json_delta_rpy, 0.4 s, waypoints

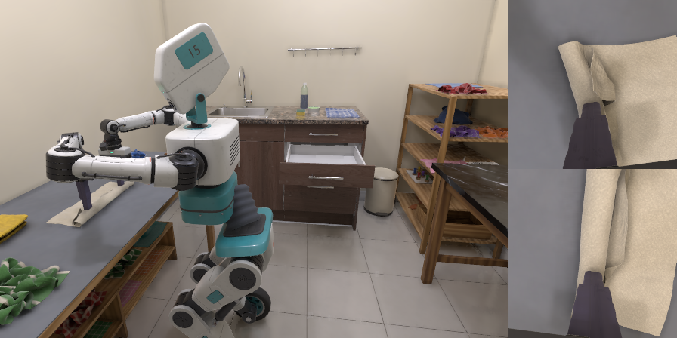R 496 -122 821, 0 0 -100, 100 -3 0, 0. L 500 108 821, 0 0 -100, 100 -4 0, 0. Base. Camera -286 1062 1351, 13 -93 -35, -99 -13 -2

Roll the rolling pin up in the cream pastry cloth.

{"right": {"position": {"x": 9.9, "y": -0.5, "z": -1.0}}, "left": {"position": {"x": 10.5, "y": -0.2, "z": -1.0}}}
